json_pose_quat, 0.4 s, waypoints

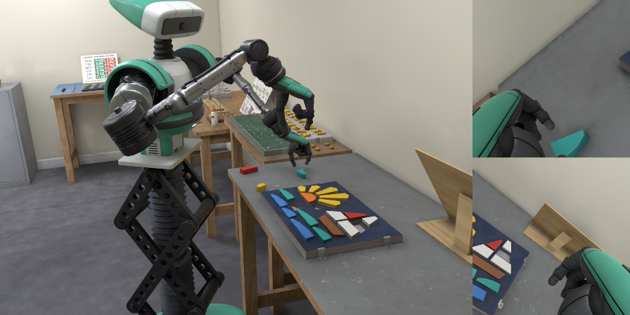R 476 -261 1220, 1 0 -100, 87 49 1, 27, tips 15 18 125, 15 76 126, 7 44 74, -10 40 66, -21 39 60. L 385 366 901, 3 1 -100, -86 -51 -3, 22, tips 15 -21 124, 15 -73 125, 7 -43 74, -10 -40 66, -22 -39 59. Base. Camera 665 -1371 1522, -29 90 -32, 96 28 -5
{"right": {"position": [0.476, -0.261, 1.220], "rotation": [0.004, 0.503, 0.865, 0.002], "gripper": 0.027, "thumb": [0.015, 0.018, 0.125], "index": [0.015, 0.076, 0.126], "middle": [0.007, 0.044, 0.074], "ring": [-0.010, 0.040, 0.066], "little": [-0.021, 0.039, 0.060]}, "left": {"position": [0.385, 0.366, 0.901], "rotation": [0.013, -0.868, 0.496, -0.013], "gripper": 0.022, "thumb": [0.015, -0.021, 0.124], "index": [0.015, -0.073, 0.125], "middle": [0.007, -0.043, 0.074], "ring": [-0.010, -0.040, 0.066], "little": [-0.022, -0.039, 0.059]}, "base": [0.000, 0.000, 0.000]}

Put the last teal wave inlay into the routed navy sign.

{"right": {"position": [0.476, -0.262, 1.219], "little": [-0.021, 0.040, 0.060]}, "left": {"position": [0.386, 0.366, 0.887], "rotation": [0.014, -0.869, 0.495, -0.013], "ring": [-0.010, -0.040, 0.065], "little": [-0.021, -0.039, 0.060]}}
